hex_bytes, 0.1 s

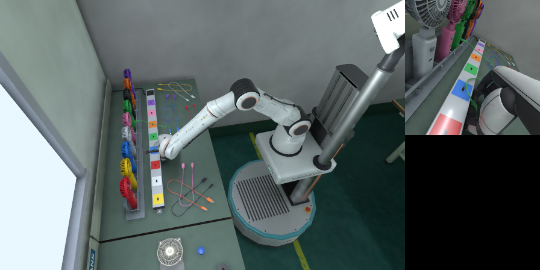R -238 1130 798, -17 98 3, -12 -5 99, 1, tips 24 50 155, 26 82 156, 9 63 90, -14 59 81, -31 59 73. Base. Camera 1137, -1 77 64, 100 1 0

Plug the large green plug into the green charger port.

7F48027DE800800800FFF800800800800800800800800800800800800800800800800800800
